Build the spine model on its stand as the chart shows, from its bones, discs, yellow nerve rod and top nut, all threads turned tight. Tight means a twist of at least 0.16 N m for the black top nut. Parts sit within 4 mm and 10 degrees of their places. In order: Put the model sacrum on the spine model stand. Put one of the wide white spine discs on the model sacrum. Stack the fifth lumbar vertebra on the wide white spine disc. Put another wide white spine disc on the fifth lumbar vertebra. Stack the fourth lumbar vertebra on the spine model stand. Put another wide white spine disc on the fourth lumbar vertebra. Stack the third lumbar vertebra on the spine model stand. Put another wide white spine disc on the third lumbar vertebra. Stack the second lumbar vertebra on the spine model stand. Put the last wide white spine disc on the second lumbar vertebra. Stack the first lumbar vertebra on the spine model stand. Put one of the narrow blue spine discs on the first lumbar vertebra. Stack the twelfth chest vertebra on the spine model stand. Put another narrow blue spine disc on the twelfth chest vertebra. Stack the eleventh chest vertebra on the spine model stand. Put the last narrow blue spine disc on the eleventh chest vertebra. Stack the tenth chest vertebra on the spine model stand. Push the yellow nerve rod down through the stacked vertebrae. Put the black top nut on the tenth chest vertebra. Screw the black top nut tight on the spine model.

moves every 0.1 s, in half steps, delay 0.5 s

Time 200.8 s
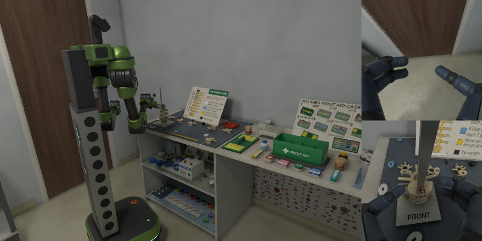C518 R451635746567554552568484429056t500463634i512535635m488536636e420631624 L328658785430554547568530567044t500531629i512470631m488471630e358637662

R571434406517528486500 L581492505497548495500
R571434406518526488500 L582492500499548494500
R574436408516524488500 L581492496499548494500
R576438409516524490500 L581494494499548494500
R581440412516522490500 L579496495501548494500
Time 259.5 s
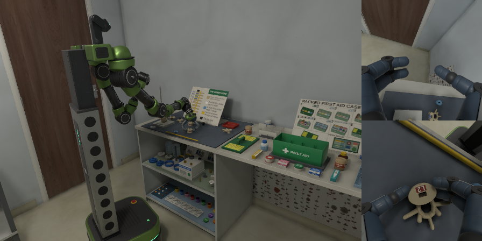C518 R507671688485586452401489511036t500472629i512524629m488528631e452611644 L407594771450559564562472573042t500530630i512472630m488471631e380635694

Rt500498500i500502500m500502500 L389500517500468500500
R500490502t500496500i500504500m500503500 L377500517500464500500
R502480508t500495500i500505500m500504502 L371498517500464500500
R504462520506506501500t500494503i500508504m500505503 L370498515500462500500
R506450527513512501500i500507504 L370498515500462500500
R506458527522520499500i500505504m500502501 L370498513500462502500
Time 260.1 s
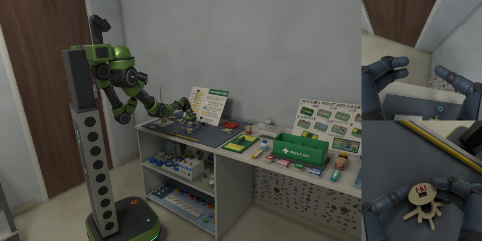C518 R507671688485587452401489511037t500472630i512524629m488529631e452611644 L402594772447559561558472577042t500530630i512472630m488471631e378635695

R503476522529526500500i500503502 L369496511500462502500
R500494516533532499500 L369496509500462502500
R499502513533534501500 L369496509502462500500
R500506510533536501500 L369496509502464502500
R500504508533536501500 L371498508500464502500
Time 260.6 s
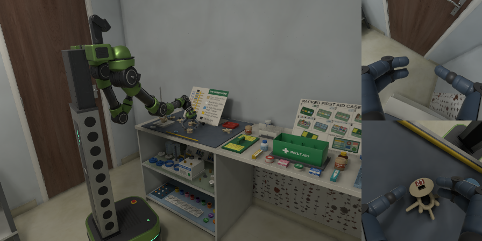C518 R508666691483588455402489514051t500465632i512532632m488534634e454609645 L373594777433560544534473590042t500530630i512472630m488471631e372636698

R500504508533536503500 L382498506500468502500
R502500508533536503500 L402496503500472502500
R501498506531536503500 L437496502
R503496505530536506500
R503494505530538508500 L489498498
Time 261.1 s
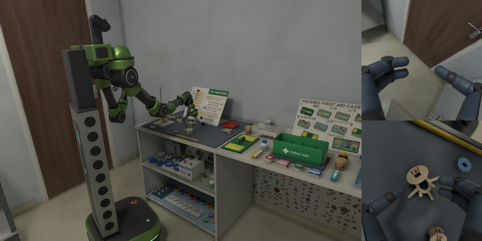C518 R508664696477595477406485530053t500464633i512534634m488535634e455611642 L348594779424559526511473596042t500530630i512472630m488471631e367635702

R505492505528538508500
R507490505529538510500
R507488505527538510500
R511486504525538513500
R513484503524538515500
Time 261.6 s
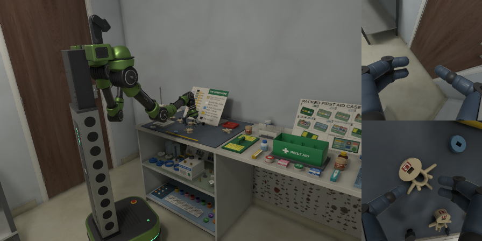C518 R508665699474596509418473550053t500464633i512534634m488535634e455616635 L327594780420559510492473596042t500530630i512472630m488471631e363635707

R517482502523538520500
R519482504521538522500
R521482503519538522500
R521482503518538525500
R521482503516538525500
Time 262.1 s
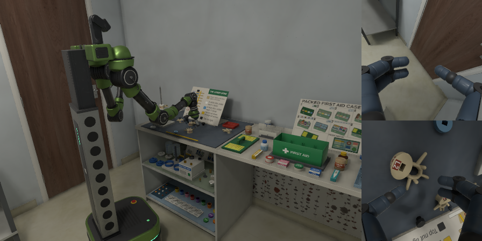C518 R510663701474590535436457564053t500464633i512534634m488535634e456619629 L327594780420559510492473596042t500530630i512472630m488471631e363635707

R522480505516536527500
R524480505514536528500
R522482505512536528500
R518482506510538528500
R514484507510538528500
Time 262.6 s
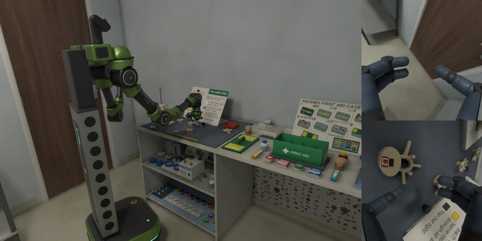C518 R514659703474579555463439570053t500464633i512534634m488535634e459619626 L327594780420558510492473596042t500530630i512472630m488471631e363635706

R510486508508538529500
R506488507508538527500
R500488508506538527500
R495492507504538528500
R493492504504540528500
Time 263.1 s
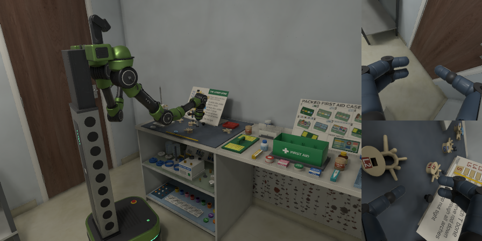C518 R518656705476569568492429570053t500464633i512534634m488535634e464617624 L327594780420559510492473596042t500530630i512472630m488471631e363635706

R492494502504540526500
R489496496504540526500
R488498492502540526500
R485500487502540528500
R484500483502538528500
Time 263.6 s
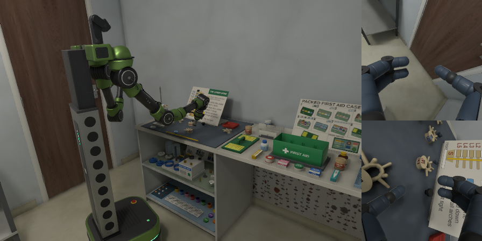C518 R520653707484560578528427562053t500464633i512534634m488535634e465617623 L327594780420558510492473596042t500530630i512472630m488471631e363635706

R482500475502538528500
R483500469502538528500
R482498463502538528500
R481498459504538528500
R480498455505538530500
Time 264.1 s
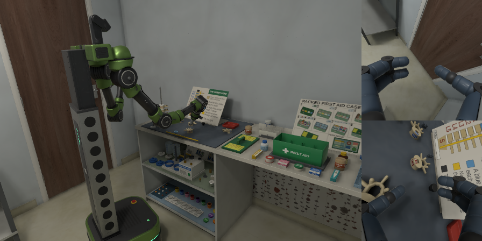C518 R518652707496557582556433550053t500464633i512534634m488535634e461621619 L327594780420558510492473596042t500530630i512472630m488471631e363635706

R477498452505538530500
R474496448505536530500
R471498445505536532500
R469500445507534531500
R468504448507534531500
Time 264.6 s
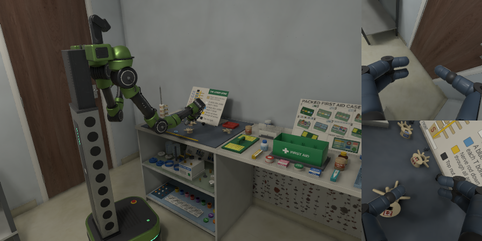C518 R515652701509557582581448527053t500464633i512534634m488535634e454627612 L327594780420558510492473596042t500530630i512472630m488471631e363635706

R473518461506528527500
R479528478505522523500
R488526490503514516500
hold
hold
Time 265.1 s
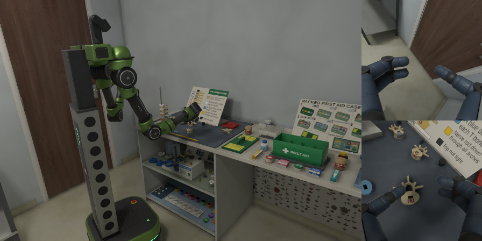C518 R510652691518557580595467502053t500464633i512534634m488535634e444633603 L327594780420558510492473596042t500530630i512472630m488471631e363635707

hold
hold
hold
hold
L499498496
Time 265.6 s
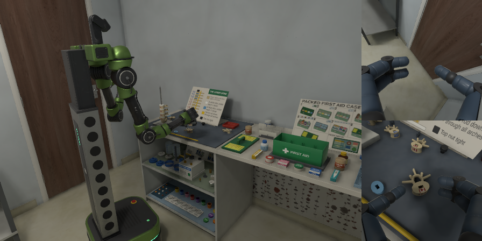C518 R506656686522557579597482487053t500464633i512534634m488535634e437636598 L327594780420558510492473596042t500530630i512472630m488471631e363635707

hold
L501498496
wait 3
R502516508500494500500
R506534517500490500500
R508550525500488500500
R506554527
R505548523
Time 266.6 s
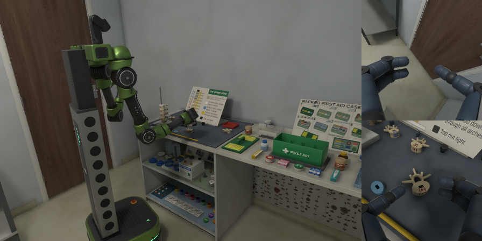C518 R506656686522557579597482486053t500464633i512534634m488535634e437636598 L327594780420558510492473596042t500530630i512472630m488471631e363635706

R502540520 L497498497
R501528514
R500520510
hold
hold
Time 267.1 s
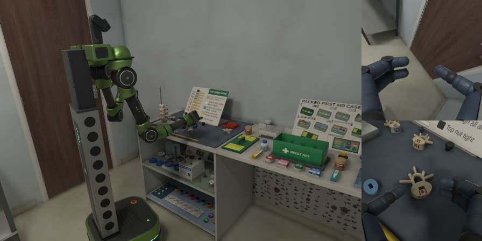C518 R507662689518557580598482491053t500464633i512534634m488535634e440635600 L327594780420559510492473596042t500530630i512472630m488471631e363635706

hold
hold
Rt500505497i500496497m500495497
Rt500512497i500488497m500488497
Rt500512497m500488497
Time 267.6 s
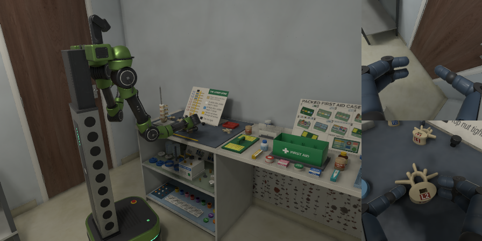C518 R507670693517557580598482492053t500464633i512534634m488535634e442634602 L327594780420559510492473596042t500530630i512472630m488471631e363635706

Rt500499500i500501500m500501500
Rt500498499i500504500m500501499
Rt500501499i500503500m500499499
Rt500508496i500495497m500493497
Rt500508497
hold
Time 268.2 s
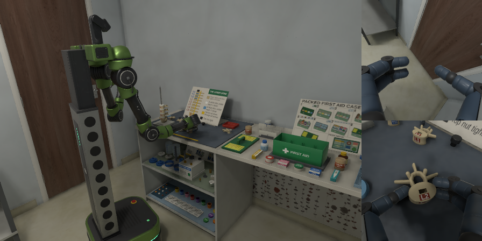C518 R507670693517558580598482492037t500472630i512525631m488528632e442634602 L327594780420558510492473596042t500530630i512472630m488471631e363635706

Rm500493498
Rt500504499i500499500
Rm500492498
hold
R500494498
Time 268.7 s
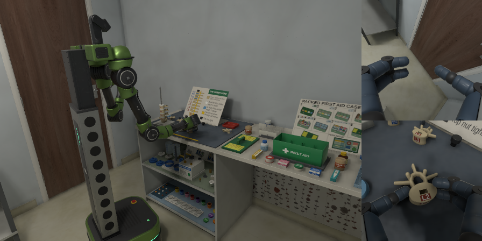C518 R507670693517558580598482492036t500473628i512524629m488529631e442634602 L327594780420558510492473596042t500530630i512472630m488471631e363635706

R500488498
R500470500
R500448502
R502424516497502497500
R500406539493506495500
R497398560490510492500
R493398577490512492500
R487402587490516492500
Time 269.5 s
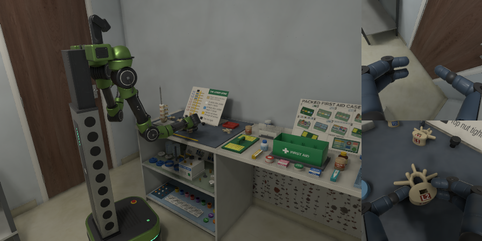C518 R507668693517558580598482492036t500473629i512523629m488529631e442634602 L327594780420558510492473596042t500530630i512472630m488471631e363635706

R481402590492518492500
R475404590494520491500
R469404589496522491500
R462406588496522493500
R456406586497524495500
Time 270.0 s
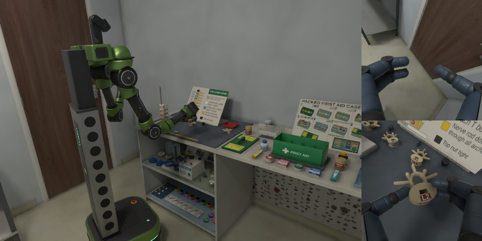C518 R508651702523561576597478488036t500473629i512523629m488529631e445632607 L327594780420558510492473596042t500530630i512472630m488471631e363635706

R453404582499526496500
R450402579499528496500
R451400574501530496500
R452398570503532497500
R451396566506536499500
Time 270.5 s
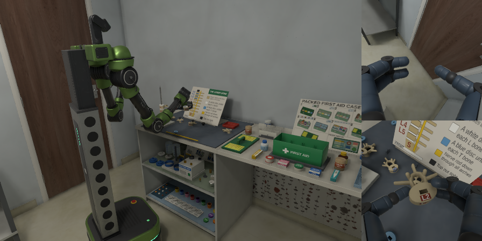C518 R503631721537563568593472476036t500473629i512523629m488529631e447627620 L327594780420558510492473596042t500530630i512472630m488471631e363635706

R448392561508536500500
R438394553509536502500
R426398543511536502500
R411408534511534502500
R398418523513532501500
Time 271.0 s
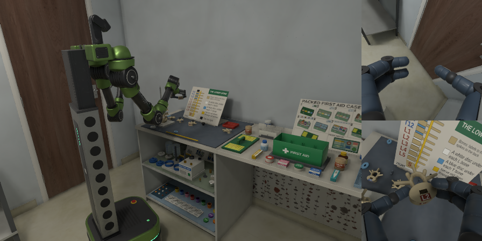C518 R494611738552563558585469458036t500473629i512523629m488529631e445620636 L327594780420558510492473596042t500530630i512472630m488471631e363635706

R388432511513530501500
R381446498513528503500
R388466492513524503500
R407490488511518504500
R436508490509512502500
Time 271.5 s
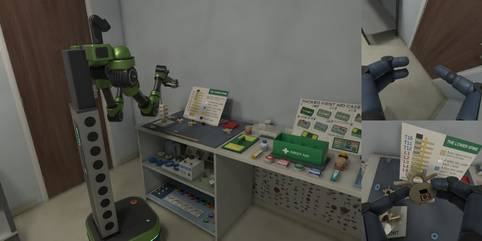C518 R483592749564560548573472437036t500473629i512523629m488529631e438610651 L327594780420558510492473596042t500530630i512472630m488471631e363635706

R465516491
R484516493
Rt500504499m500492496
hold
hold
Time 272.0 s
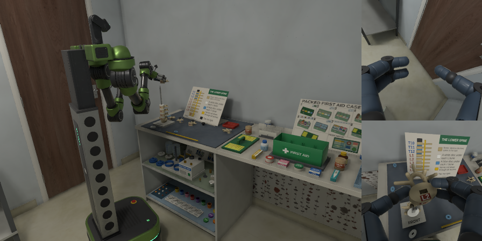C518 R460580751572558539559480422036t500473629i512523629m488529631e423608656 L327594780420559510492473596042t500530630i512472630m488471631e363635706

hold
hold
hold
R501498496
hold
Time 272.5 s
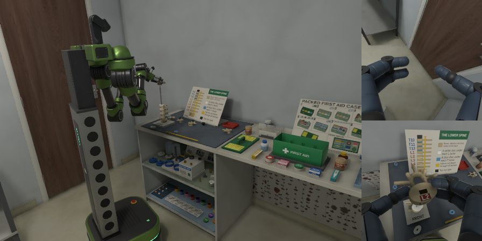C518 R454583750573557538556482419036t500473629i512523629m488528631e420610654 L327594780420558510492473596042t500530630i512472630m488471631e363635706

R501498496
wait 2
R500500498
R502504498503500495500
R502506498
R502506498
R502506498502498498500
R500510498
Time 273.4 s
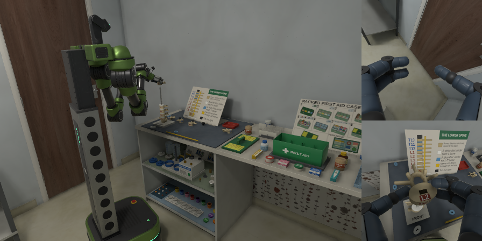C518 R454583750573557538556482419036t500473629i512523629m488528630e421610654 L327594780420559510492473596042t500530630i512472630m488471631e363635706

R499512496
R499512496
R499512496
R499512496
R499512496
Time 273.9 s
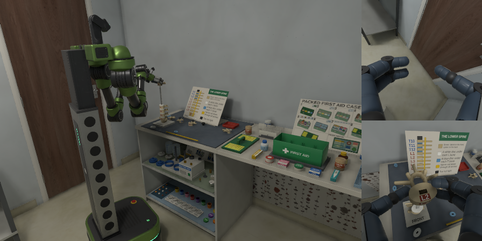C518 R455584750574555539556482419036t500473629i512523629m488528630e420611653 L327594780420559510492473596042t500530630i512472630m488471631e363635706

R499512496
R499512496
R499510496
R499508496
hold
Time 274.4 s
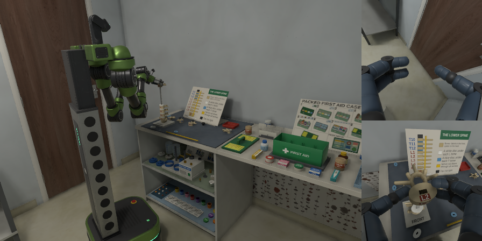C518 R455588750574555539556482419036t500473629i512523629m488528630e420613651 L327594780420559510492473596042t500530630i512472630m488471631e363635706

hold
hold
hold
R499516496
R499536496
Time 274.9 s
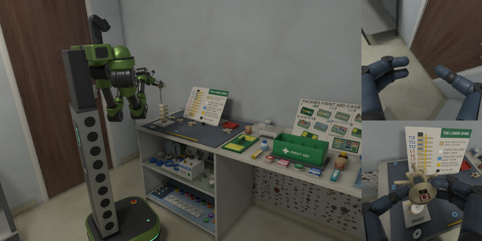C518 R455590750574555539556482419036t500473629i512523629m488528630e420614650 L327594780420559510492473596042t500530630i512472630m488471631e363635706

R499564496
R499582496
R499596496
R499602496
R499600496
R499594496
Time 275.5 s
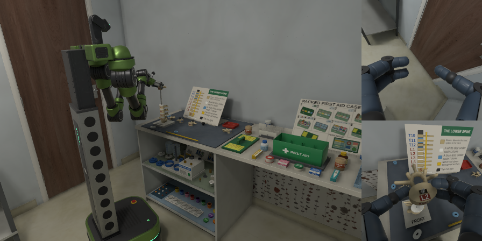C518 R455594750574555539556482419036t500473629i512523629m488528630e420615649 L327594780420559510492473596042t500530630i512472630m488471631e363635706

R499576496m500493498
R499558496
R499538496
R499524496
hold
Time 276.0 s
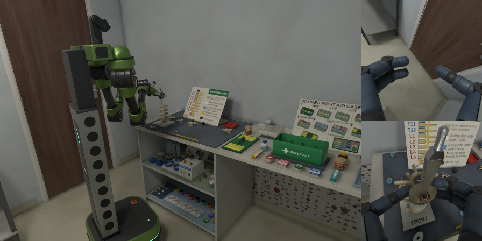C518 R455614750574555539556482419036t500473629i512523629m488528630e420622640 L327594780420559510492473596042t500530630i512472630m488471631e363635706

hold
hold
hold
Rt500504499m500495499 L477498479502490498500
Rt500501500m500498500 L452498458500482498500
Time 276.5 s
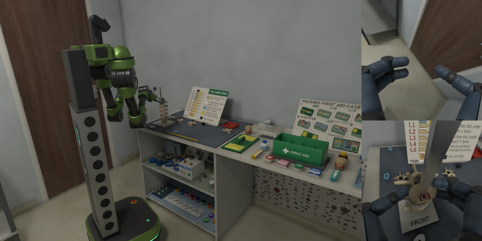C518 R455624750574555539556482419036t500473629i512523629m488528630e420625635 L327594780420559510492473596042t500530630i512472630m488471631e363635706

Rt500499500i500501500m500501500 L424500435500472500500
Rt500498500i500502500m500502500 L407500422500466500500
R495492495t500497499i500504500m500503500 L399500414500460500500
R485484489t500496500i500505500m500504503 L394500411500458500500
R465468479500502500500t500495501i500507502m500503502 L394500409498458500500
R446462467t500497502i500506503m500501501 L395500407498458500500
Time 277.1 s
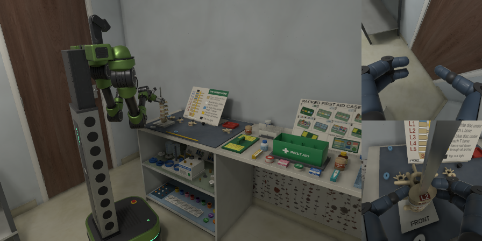C518 R455625750574555539556482419036t500472629i512523629m488529631e420626635 L324594778420559507488473595042t500530630i512472630m488471631e362635706

R434496461502508498500 L397498404498458500500
R432542460501514496500i500503501 L398498402500458502500
R434580461503518493500 L400496399500458502500
R436598461503520493500 L402496399500460502500
R442606462503518493500 L404496399500462502500
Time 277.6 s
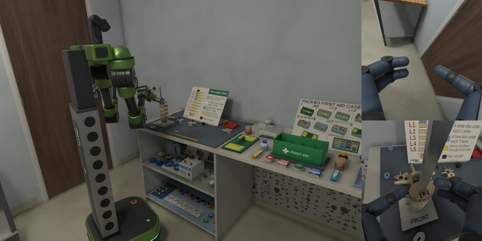C518 R454624749574555539556482419044t500468629i512527629m488533632e419626634 L306594762421559487466473590042t500530630i512472630m488471631e356636703

R446608461503516493500 L405496396500462502500
R437602457503516493500 L405496394500462502500
R429590456502516491500 L407496396500462502500
R445580465503514493500 L414496407500466500500
R473572479 L427496422500470500500
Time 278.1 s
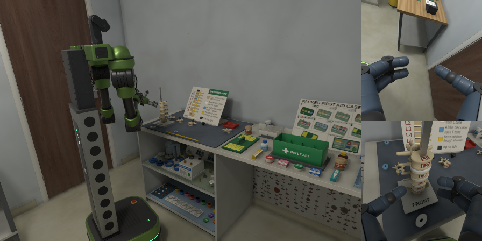C518 R440629742578553534549481415050t500466631i512533632m488533632e413629628 L284594742428559464440473576042t500530630i512472630m488471631e350636701

R493552489500504498500 L451496447
L477498472500490502500
hold
L499498496
hold
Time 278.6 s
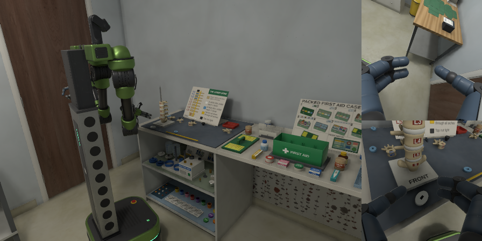C518 R427652733585548523536480409050t500466631i512533632m488533632e408632621 L263594719442559445421473555042t500530630i512472630m488471631e341635700

hold
hold
hold
R502498500
hold
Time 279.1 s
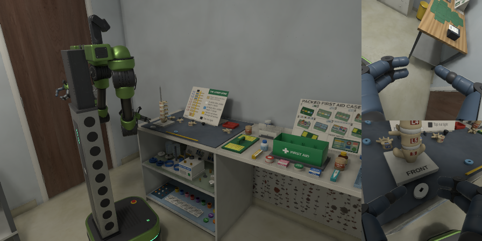C518 R426658732586547522534480408050t500466631i512533632m488533632e408632620 L257594713446559440416472547042t500530630i512472630m488471631e337634700

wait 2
R510516500502504500500t500503498i500497499m500497498
R523534501502506500500t500502499i500498499m500499499
R531550501500506500500t500502499i500497499m500498499
R533554503500504500500t500502499i500498499m500499499
R530548504t500501500
R525540503
R518528500
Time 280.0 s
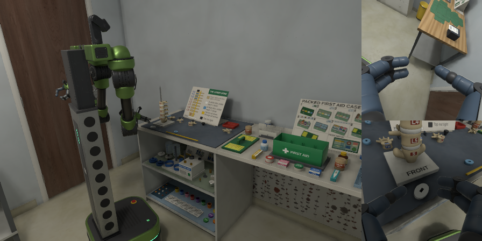C518 R426659732586547521534480408049t500466631i512533632m488532632e408632621 L257594713446559440416472547042t500530630i512472630m488471631e337634700

R512520499
hold
hold
hold
R502502498t500504500i500496500m500496500
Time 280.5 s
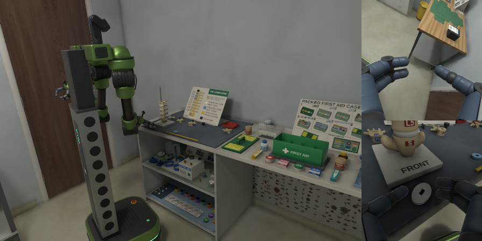C518 R433669733586547519531480407044t500469630i512530630m488530630e409631622 L257594713446559440416472547042t500530630i512472630m488471631e337634700

Rt500505500i500490500m500490500
R502504498t500505500i500494500
Rt500505500i500495500m500495500
Rt500501500i500501500m500501500
Rt500503498i500499499m500499499
Rt500505497i500498499m500497498
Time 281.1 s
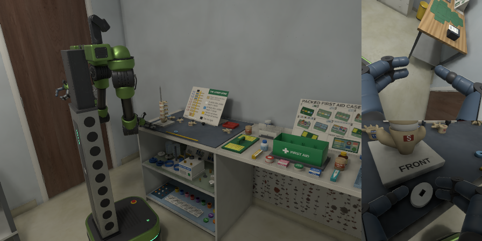C518 R434671733586547519531480407043t500470630i512529630m488530630e409631622 L257594713446559440416472547042t500530630i512472630m488471631e337634700

Rt500506497i500497499m500495498
hold
Rt500504499i500498500m500495499
Ri500498500
hold
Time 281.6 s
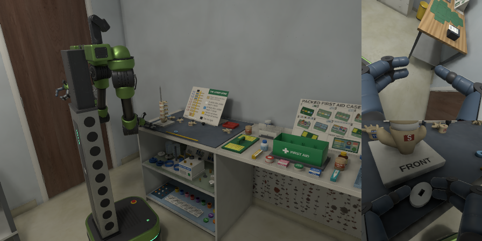C518 R434671734586547519531481407033t500473630i512523630m488524631e409631622 L257594713446559440416472547042t500530630i512472630m488471631e338634700

Rt500504499m500494499
hold
hold
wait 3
R502494498
R502482498
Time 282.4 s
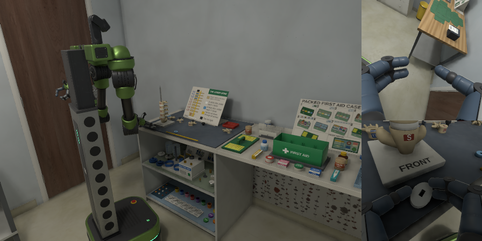C518 R434672733586547519531480407029t500475629i512519629m488524630e409631623 L257594713446559440416472547042t500530630i512472630m488471631e337634700

R502460498t500505499i500499500m500493498
R500436500500502500500t500502500i500500501m500494498
R498410502500508502500t500501501i500502501m500495498
R497388507500512502500t500501500
R496376509498518502500
R498372511497522505500
R503370512495526507500
R509368512496526509500
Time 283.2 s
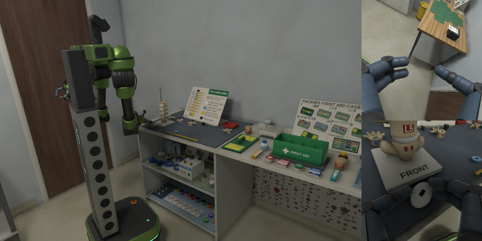C518 R434665733586547519531480407029t500475629i512519630m488524631e410632622 L257594713446559440416472547042t500530630i512472630m488471631e337634700

R522372516496524509500
R535376519498520509500
R543378525498518509500
R544380531497518507500
R533378536497520503500
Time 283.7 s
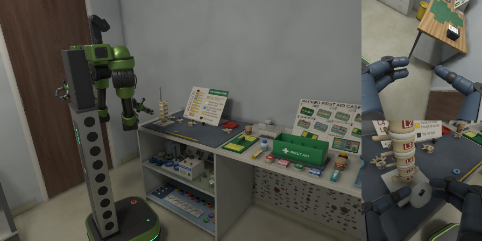C518 R434639736586550506518480404031t500474630i512520630m488524631e407627631 L257594713446559440416472547042t500530630i512472630m488471631e337634700

R518378537496520501500
R511376532497520497500
R514376528499520494500
R533382521502516489500
R553396515505512487500
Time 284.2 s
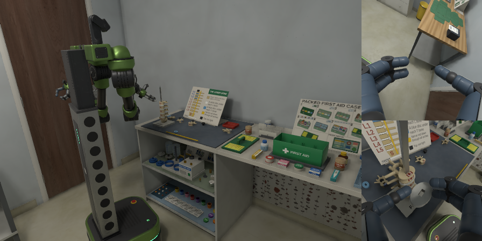C518 R441614741583555492505478403031t500474630i512520630m488524631e408616648 L257594713446559440416472547042t500530630i512472630m488471631e338634700

R561432507505506487500
R556468502506504489500
R538496498504502491500
R520508498
hold
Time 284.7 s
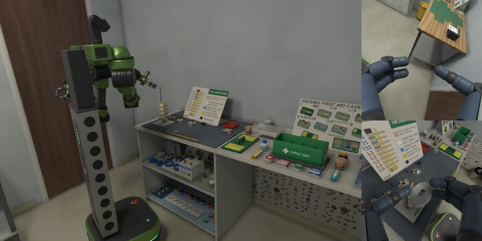C518 R446589747583552480491477403031t500474630i512520630m488524631e407597664 L257594713446559440416472547042t500530630i512472630m488471631e338634700

hold
R499502496
hold
hold
R499498496
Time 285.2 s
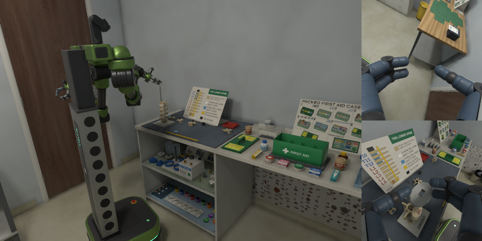C518 R455584748586547479487480403031t500474630i512520630m488524631e411594666 L257594713446559440416472547042t500530630i512472630m488471631e338634700

hold
hold
R499498494
hold
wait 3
R497502497
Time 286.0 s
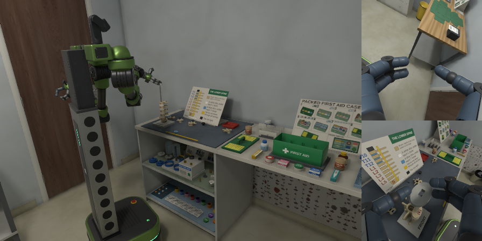C518 R455585748586547479487481403031t500474630i512520630m488524631e411595666 L257594713446559440416472547042t500530630i512472630m488471631e338634700

R497504495
R497506495
R499506496
R499508496
R499510496
R499512496
R499512496
